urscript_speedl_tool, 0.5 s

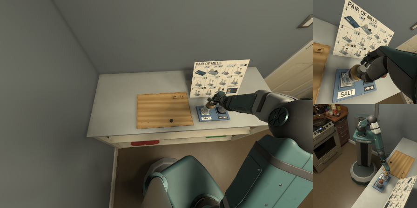R 388 702 389, -9 99 7, 51 -2 86, 26, tips 15 26 124, 24 67 126, 6 68 125. Base. Head 62 62. Camera 885, 0 88 47, 100 0 0

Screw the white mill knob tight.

speedl(in_tool([0.005, -0.003, 0.001, -0.23, -0.98, -1.31]), a=5)
rq_move(179)
set_thumb([0.000, 0.000, 0.000])
set_index([0.000, 0.002, 0.000])
set_middle([0.000, 0.000, 0.000])
set_base([0.000, 0.000, 0.000])
set_head([0.00, 0.00])
